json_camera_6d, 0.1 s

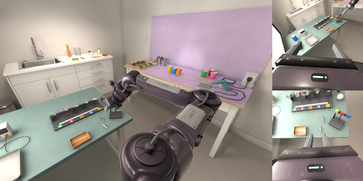R -162 106 704, -50 52 69, 69 -25 68, 30. L -423 259 47, -18 -8 98, 95 26 19, 110. Camera 631, 0 -88 -47
{"right": {"position": [-0.162, 0.106, 0.704], "rotation": [-0.528, -0.817, 0.232, 0.686, -0.249, 0.683], "gripper": 0.030}, "left": {"position": [-0.423, 0.259, 0.047], "rotation": [0.269, -0.963, -0.029, 0.946, 0.259, 0.193], "gripper": 0.110}}

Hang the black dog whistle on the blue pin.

{"right": {"position": [-0.174, 0.120, 0.753], "rotation": [-0.415, -0.867, 0.277, 0.818, -0.221, 0.531], "gripper": 0.030}, "left": {"position": [-0.423, 0.259, 0.047], "rotation": [0.270, -0.962, -0.030, 0.946, 0.260, 0.193], "gripper": 0.110}}
